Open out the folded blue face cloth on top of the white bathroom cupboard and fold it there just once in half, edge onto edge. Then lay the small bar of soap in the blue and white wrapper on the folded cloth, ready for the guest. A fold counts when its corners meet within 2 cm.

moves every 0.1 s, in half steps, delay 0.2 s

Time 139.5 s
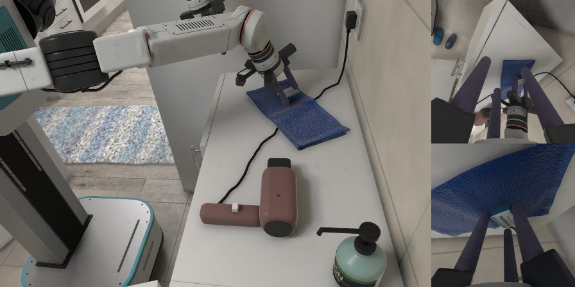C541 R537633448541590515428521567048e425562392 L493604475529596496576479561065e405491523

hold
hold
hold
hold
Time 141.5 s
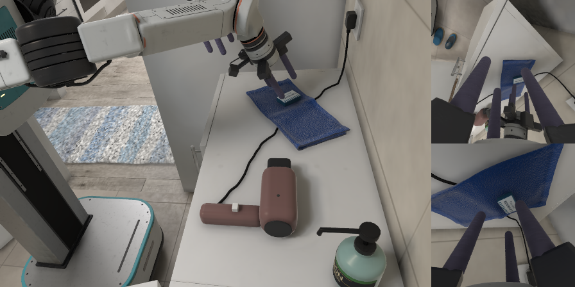C541 R531621441540590513430521568064e425549377 L493604475529596496576479561065e405490524

R437460413500512510500e472452415
R436460415500512510500e467458418
R436458415498510511500e464460427
R436456415498510512500e461462431
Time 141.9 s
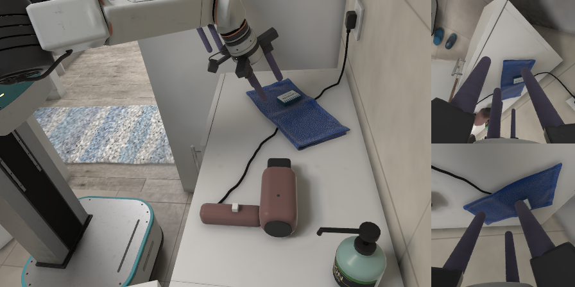C541 R518611425536593510434518573064e419536357 L493604475529596496576479561065e405491524

R436456417500510512500e457464436
R438456415500510510500e451466437
R435458413498510511500e450470439
R449468433498508511500
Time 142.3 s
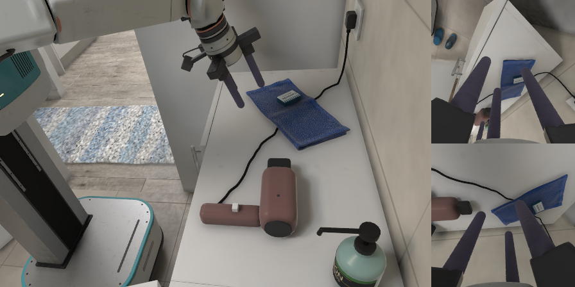C541 R505601407530595507439514578064e410527340 L493604475529596496576479561065e405491524

R477484469
hold
R502504498
L500500498
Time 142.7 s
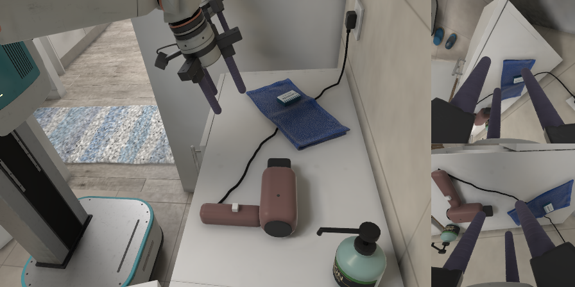C541 R494594394526596505443511581064e401522331 L493603475529596496576479561065e405491524

hold
hold
hold
hold
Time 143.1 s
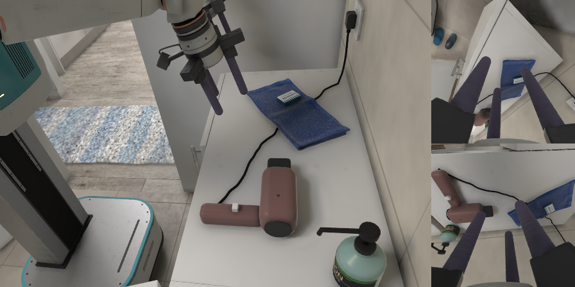C541 R495595393525597505443511581064e401522331 L493604475529596496576479561065e405491524

hold
hold
hold
hold
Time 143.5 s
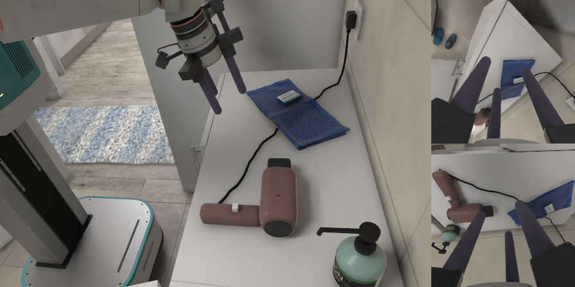C541 R495595394525597505443511581064e402522331 L493604476529596496576479561065e405491524

hold
hold
hold
hold
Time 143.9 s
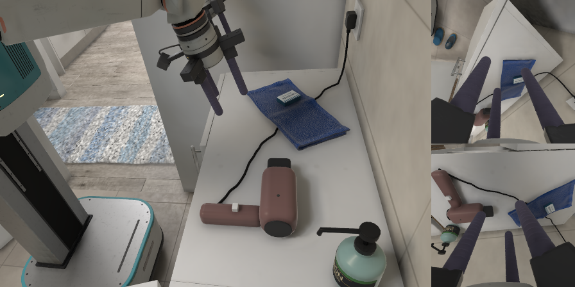C541 R495595393525597505443511581064e401522331 L493604475529596496576479561065e405491524

hold
hold
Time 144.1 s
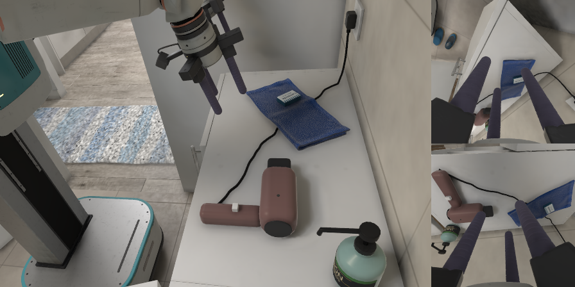C541 R495595394525597505443511581064e401522331 L493604475529596496576479561065e405491524

hold
hold
hold
R498498498
done
